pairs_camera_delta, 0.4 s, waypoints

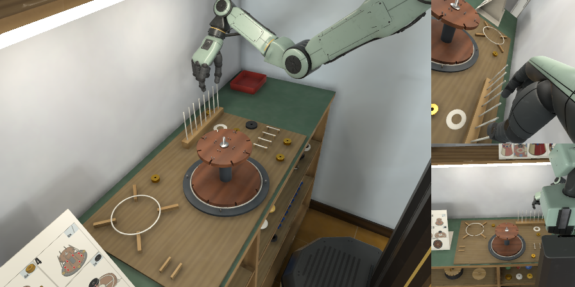R -21 -224 1187, 4 77 64, -65 51 -56, 35, tips 20 18 149, 20 92 150, 8 52 89, -14 49 79. Base. Camera 779, -5 -77 -63

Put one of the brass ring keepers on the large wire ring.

position x=-14 y=-43 z=+38 rotation rx=+3.8 ry=-1.3 rz=-8.3 grip=-4 thumb thumb_x=+0 thumb_y=+4 thumb_z=+0 index index_x=+0 index_y=-6 index_z=+0 middle middle_x=+0 middle_y=+0 middle_z=-1 ring ring_x=+0 ring_y=+0 ring_z=-1 | base forward=+0 left=+0 turn_left=+0.0
